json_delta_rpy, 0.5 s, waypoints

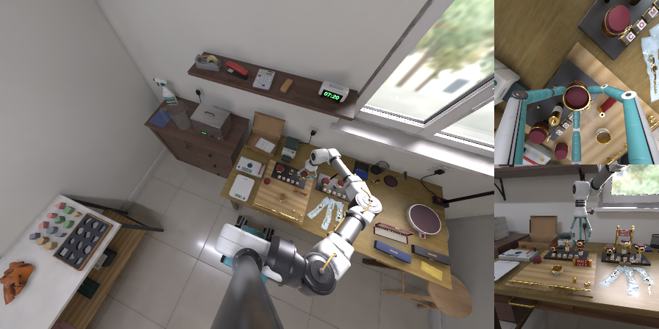R 615 -196 116, 1 0 -100, -98 -17 -1, 51, tips 0 -32 199, 28 16 199, -27 15 199. Base. Camera 34 15 1259, 39 17 -91, 38 -92 -1

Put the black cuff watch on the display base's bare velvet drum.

{"arm": {"position": {"x": -0.1, "y": -0.9, "z": -14.1}, "rotation": {"roll": 0.0, "pitch": 0.2, "yaw": 0.0}, "grip": 0.21, "thumb": {"thumb_x": 0.0, "thumb_y": 9.4, "thumb_z": -2.1}, "index": {"index_x": -12.4, "index_y": -7.6, "index_z": -3.0}, "middle": {"middle_x": 13.4, "middle_y": -8.6, "middle_z": -3.2}}, "base": {"forward": 0.0, "left": 0.6, "turn_left": 0.0}}
